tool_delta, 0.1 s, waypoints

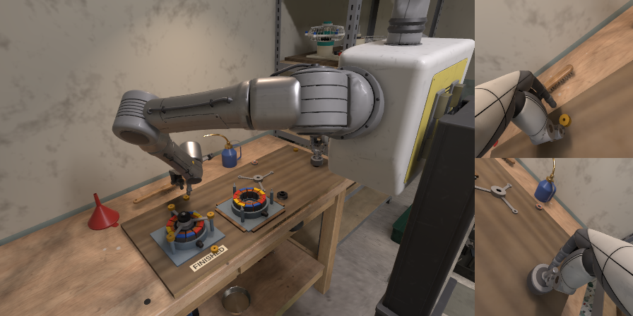R 354 620 1188, 0 100 0, -84 0 54, 0, tips 17 39 134, 19 61 135, 7 47 78, -11 44 70. L -240 640 947, 0 100 0, 67 0 -74, 22, tips 14 -24 134, 17 -77 135, 7 -47 80, -11 -44 71. Base. Camera 709, -2 47 88, 100 4 0

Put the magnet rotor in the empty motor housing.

R500500496500500499501t503529487i504474487m500500496r500500496 L500500500500500500499t500500500i500500500m500500500r500500500 B501500500
